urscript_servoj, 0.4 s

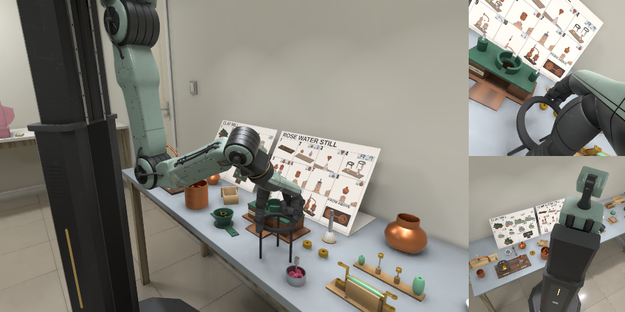R joints 31 0 117 34 -99 -57, 475 -98 112, 0 0 -100, 80 60 0, 96, tips 20 1 150, 31 117 151, 8 116 150, -13 48 75. Torso joints 674. Base. Camera 428 -776 486, -9 96 -27, 100 9 -1
servoj([0.5442, 0.0030, 2.0351, 0.5984, -1.7293, -0.9902])
rq_move(42)
set_thumb([0.020, 0.001, 0.150])
set_index([0.031, 0.117, 0.151])
set_middle([0.008, 0.116, 0.150])
set_ring([-0.013, 0.048, 0.075])
set_torso([0.674])
set_base([0.000, 0.000, 0.0000])

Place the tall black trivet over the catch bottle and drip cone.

servoj([0.5434, 0.0219, 2.0775, 0.6047, -1.7788, -0.9546])
rq_move(76)
set_thumb([0.020, 0.028, 0.149])
set_index([0.030, 0.103, 0.152])
set_middle([0.008, 0.099, 0.149])
set_ring([-0.013, 0.049, 0.071])
set_base([0.000, 0.000, 0.0002])
